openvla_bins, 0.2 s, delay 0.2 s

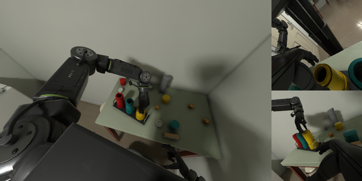R 138 337 465, -92 5 40, 22 -76 61, 77, tips 13 -6 105, 20 84 105, 5 84 105, -8 34 55, -18 32 50. L 34 106 585, 0 62 78, -2 -78 62, 64, tips 13 -1 104, 20 -77 105, 5 -78 105, -8 -35 50, -18 -34 46. Base. Head 23 52. Camera 676, 0 -62 -78

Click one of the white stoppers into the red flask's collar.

128 128 128 128 128 128 243 128 128 128 128 128 128 128 128 128 128 128 128 128 128 128 116 114 137 129 111 106 186 128 128 128 128 128 128 128 128 128 128 129 129 128 128 128 128 128 128 128 128
